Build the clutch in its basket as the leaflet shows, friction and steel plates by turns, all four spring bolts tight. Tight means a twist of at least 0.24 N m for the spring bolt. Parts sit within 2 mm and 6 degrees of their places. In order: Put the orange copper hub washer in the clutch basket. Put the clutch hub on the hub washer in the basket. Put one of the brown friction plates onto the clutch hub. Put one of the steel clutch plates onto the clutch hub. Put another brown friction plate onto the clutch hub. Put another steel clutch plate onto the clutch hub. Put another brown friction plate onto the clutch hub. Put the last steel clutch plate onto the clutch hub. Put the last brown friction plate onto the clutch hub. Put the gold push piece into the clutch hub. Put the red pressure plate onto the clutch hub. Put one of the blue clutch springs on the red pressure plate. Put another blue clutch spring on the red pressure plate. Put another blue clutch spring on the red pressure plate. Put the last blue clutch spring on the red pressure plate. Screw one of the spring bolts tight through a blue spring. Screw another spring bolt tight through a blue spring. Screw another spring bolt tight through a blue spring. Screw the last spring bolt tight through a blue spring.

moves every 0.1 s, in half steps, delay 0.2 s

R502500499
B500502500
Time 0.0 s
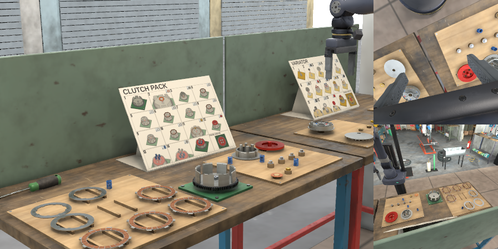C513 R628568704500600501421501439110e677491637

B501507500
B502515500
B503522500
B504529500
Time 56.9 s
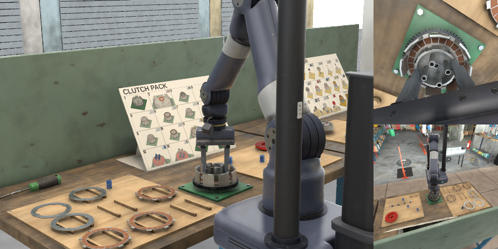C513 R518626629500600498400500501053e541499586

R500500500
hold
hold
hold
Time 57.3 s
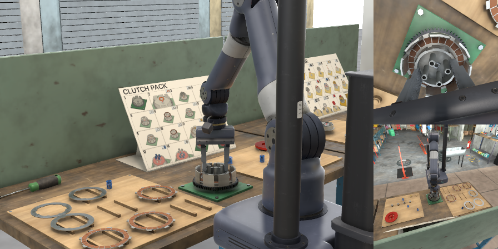C513 R518625630500600498400500501053e541498586

R502490499500504500500
R502480499500512500500
R502478499500524500500
R500482500502532499500
R500486500502536499500
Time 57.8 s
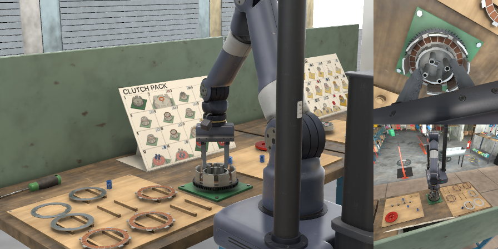C513 R518622629500600498400500507053e542498584

R502488499500536500500
R502492499500538500500
R500496500500538500500
R500500500499536498500
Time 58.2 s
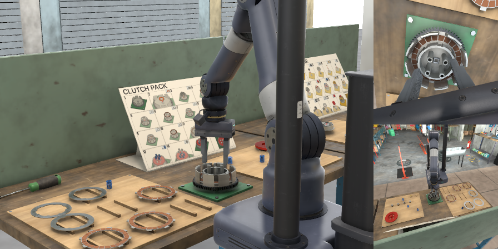C513 R518619630500600499406500534053e543496582

R500504500499536498500
R502508499500536500500
R502510499500534500500
R502514499502526499500
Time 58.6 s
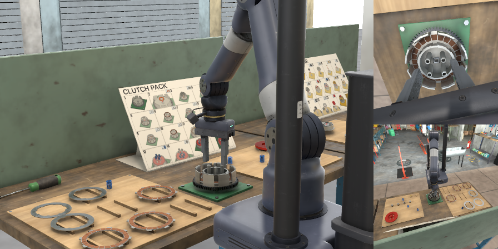C513 R518620630501600499419501558053e543496582

R500516500502516499500
hold
R500504500
hold
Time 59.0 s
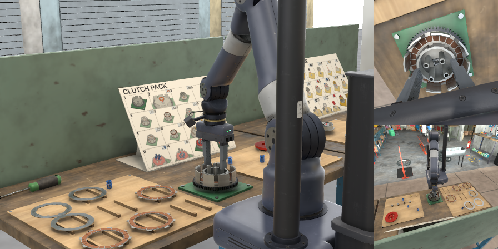C513 R518622630501600499430501571053e542497584

R502500499
R502502499
R500520500499500503500
R498536501
R500534500
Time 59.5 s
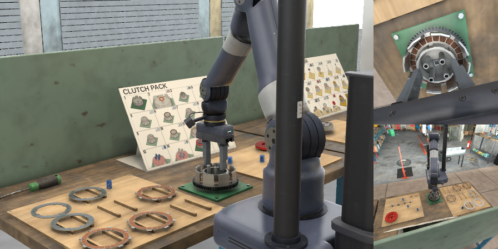C513 R518623630500600499430501571053e541498585

R500532500501500502514
R500534500
hold
hold
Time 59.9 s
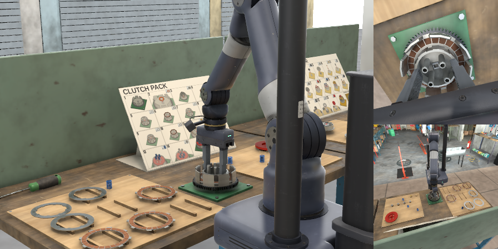C513 R517626630499600500430500571053e541499587

R499502503500500500500
R500502504500500500490
hold
R502502499
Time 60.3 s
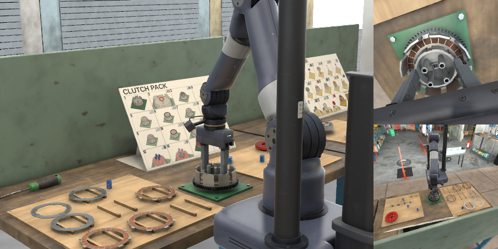C513 R517626630500600500430500571067e541499586

hold
hold
hold
hold
R501500497500500500497
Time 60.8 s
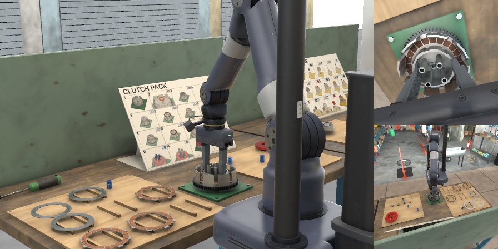C513 R517626630499600500430499571055e541499586

R501500497500500500497
hold
hold
hold
hold
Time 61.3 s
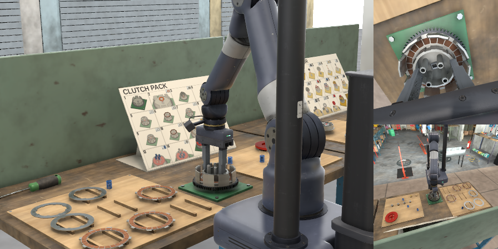C513 R517626630499600500430499571052e541499586

hold
R502498499
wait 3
R500488500498506501500
R502478499498512501500
R502478499500522500500
R502480499500532500500
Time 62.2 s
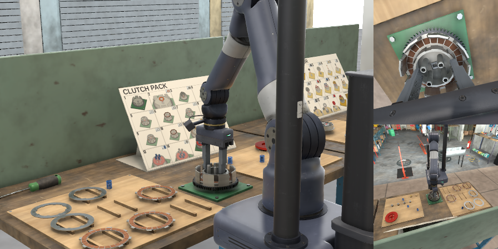C513 R517624630499600499432500574052e542498585

R502484499499536498500
R502488499499538498500
R501492497500538500500
R501494497498536501500
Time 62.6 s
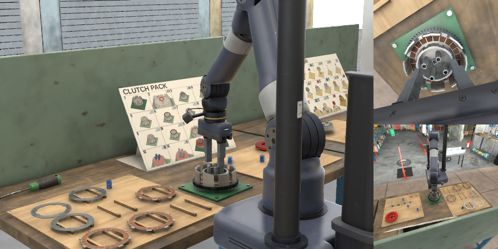C513 R517620630499600499448500586052e543497583

R502500499498536501500
R502504499500536500500
R502506499499538498500
R502508499499534498500
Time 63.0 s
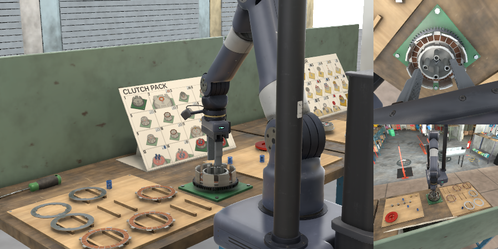C513 R517619630499600499474501597052e543496582

R502514499500526500500
R501516497500516500500
R501512497
hold
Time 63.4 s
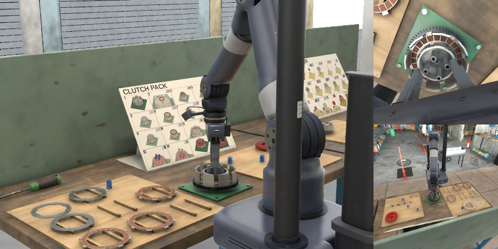C513 R517621630499600499498501600052e542497583

R502500499498500501500
hold
R502500499
R502504499
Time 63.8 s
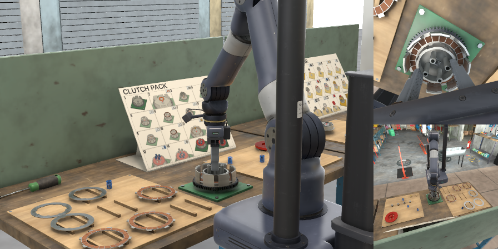C513 R517623630499600498502502600052e542497585

R500520500503500501500
R500534500503498503500
R500534500
R500534500500500500515
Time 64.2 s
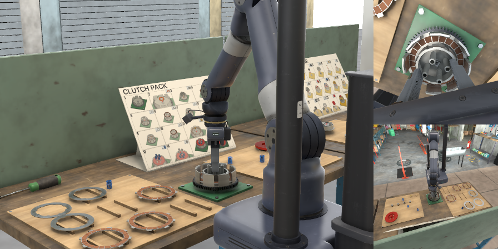C513 R517625630499600499502501600052e541498586

hold
R500536500498500501500
hold
hold
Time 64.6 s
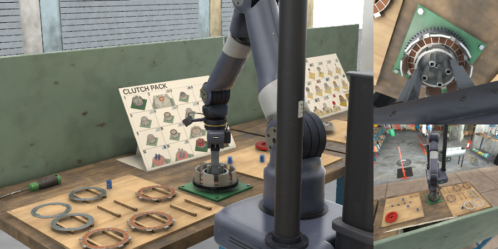C513 R517626630499600501501499600052e541498587

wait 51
R500526500
R500516500
R501508502499500503492
R501500502
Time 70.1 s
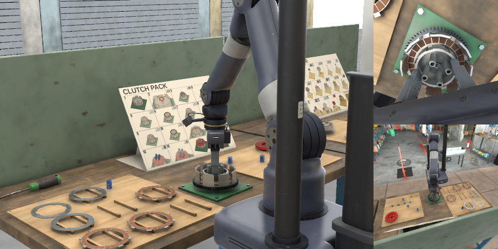C513 R517626630499600501501499600061e541499586

R502498499
hold
hold
R500500500
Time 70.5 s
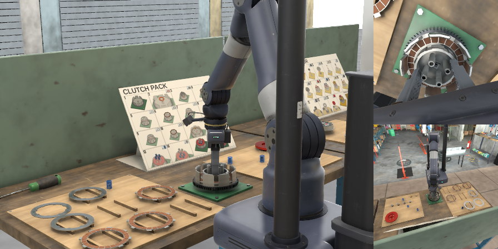C513 R517625630498600500501500600053e541498586

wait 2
R500480500500498500500
R493460498500496500493
R465460492500490500500
R432474485500484500500
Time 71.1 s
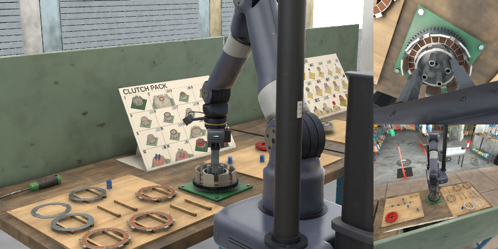C513 R517624630498600500501500600053e542498585

R409486479500480500500
R397494477500476500500
R393498479500474500500
R391500478500474500500
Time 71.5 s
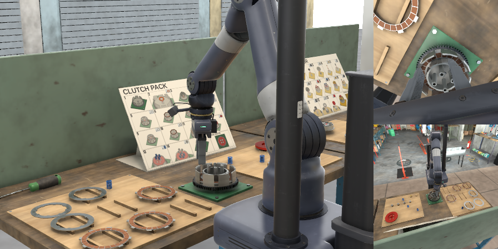C513 R504617627498600500490500599046e538497580

R391500478500476500500
R393500477500476500500
R393500479500474500500
R393500479501474502500
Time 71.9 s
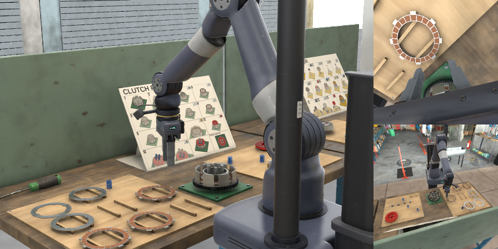C513 R480617623499600500471500596046e527501580

R393500477499476503500
R395500476499476503500
R395504478501476502500
R396510480500476500500
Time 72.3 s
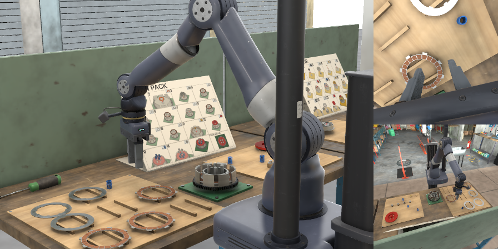C513 R456617618499600500454500589046e513508580

R398522479500476500500
R409534481501476502500
R439540487501480502500
R472540494501486502500
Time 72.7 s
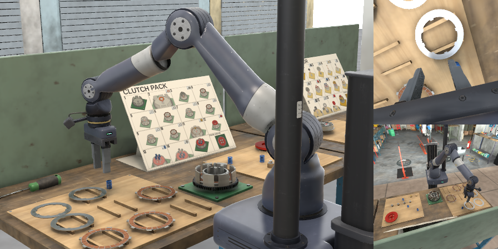C513 R433619614500600500438500579046e499519580

R493524498
R500506500
hold
hold
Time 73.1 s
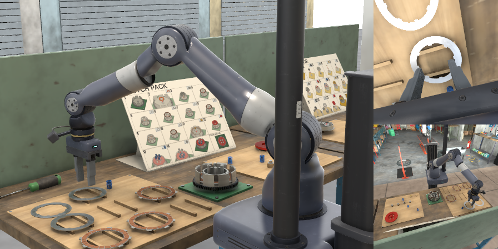C513 R424627612500600500430500571046e492528581

hold
hold
R504496500
hold
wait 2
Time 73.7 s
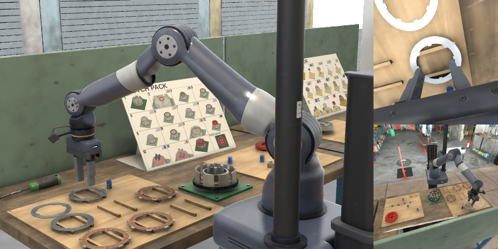C513 R424627612499600500430499572046e492528581

R506522500
R507544502
R505542502
R504524500500500500512
R504510499
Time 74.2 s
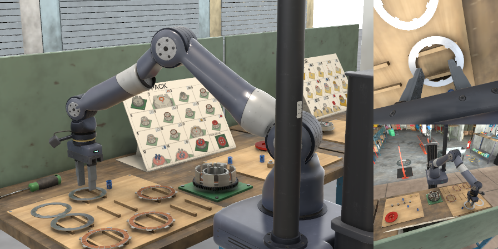C513 R425633612500600500430500572046e490531582

hold
hold
hold
hold
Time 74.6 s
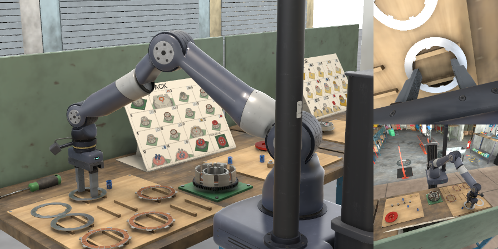C513 R425635612500600500430500572055e490531582

R504476500
R510452503
R530432506
R555426509
R580438514
R597458519
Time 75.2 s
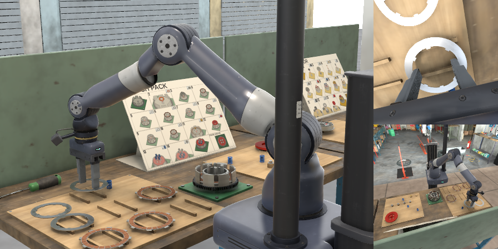C513 R427627613500600500430499572055e494525581

R607476521
R609488522
R611494522
R611496522
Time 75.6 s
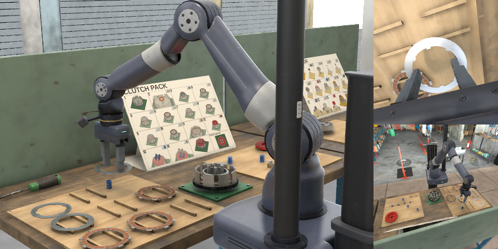C513 R447617616499600500430499572055e508512580

R610498520
R611500522
R609498522
R609498522
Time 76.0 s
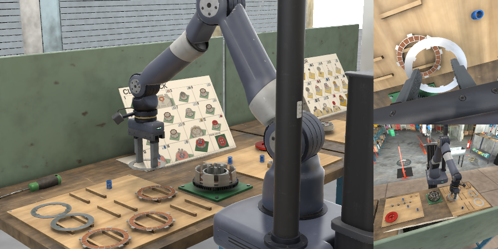C513 R470617621499600500430499572055e521503580

R609500521
R609502521
R607502521
R602506521
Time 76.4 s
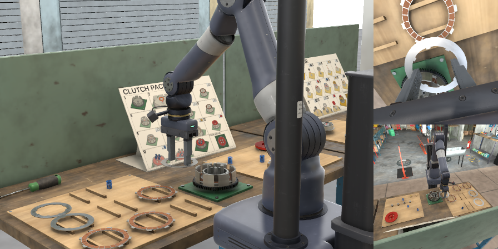C513 R494617625499600500430499572055e534498580

R580512514
R553514510
R526508505
hold
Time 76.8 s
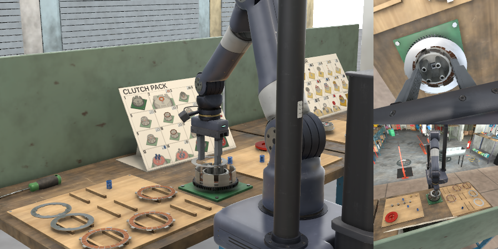C513 R516619629499600500430499572055e543496582

R500500500500500500500
R500500500
hold
hold
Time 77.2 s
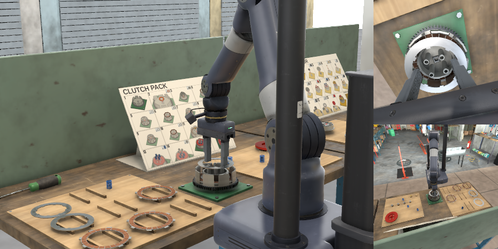C513 R518620630500600500430500571055e543496582

hold
R500498500
hold
R500500500
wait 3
R500510500
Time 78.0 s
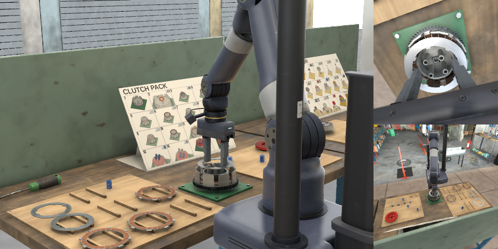C513 R518620630500600500430500572055e543496582

R502522499
R502524499
R502520499
R500512500
hold
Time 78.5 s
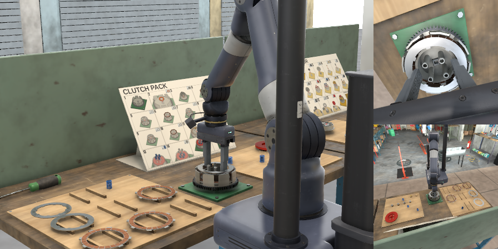C513 R518624630500600500430500572055e541498586

hold
R502498499500500500490
hold
hold
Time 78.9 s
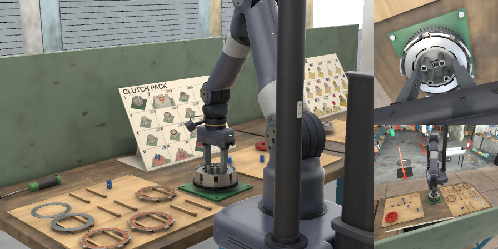C513 R518625630500600500430500572055e541498586

hold
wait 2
R500482500
R497464497
R479462489
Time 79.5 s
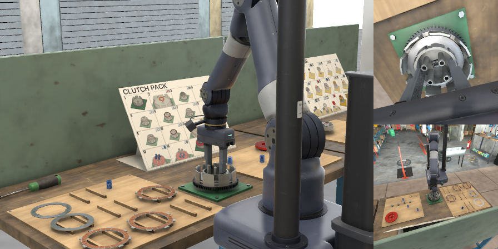C513 R518625630500600500430500572045e541498586

R454470481500500500508
R431480471
R418490465
R413496463
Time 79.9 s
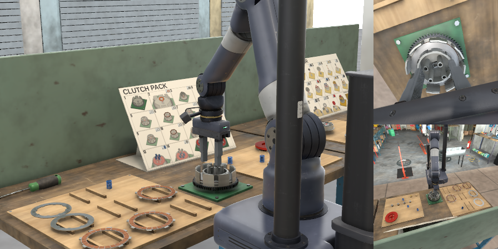C513 R513618628500600500430500572050e542496580

R411500463
R410504462
R413512463
R421526466
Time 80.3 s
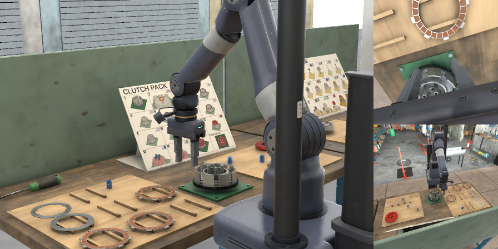C513 R491617619500600500430500572053e531498577

R431538471
R457540482
R480536493
R495522498501500502500
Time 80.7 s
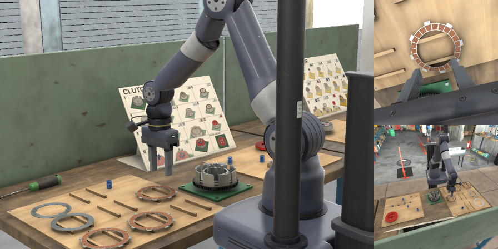C513 R476622613500600500430500572053e522502578

hold
hold
hold
hold
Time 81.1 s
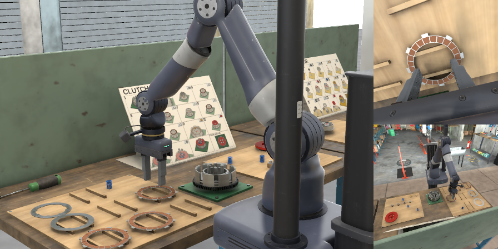C513 R473627612500600500430499572053e518505580

R506522498
R507544497
R508542499
R504524500500498500513
R502510499
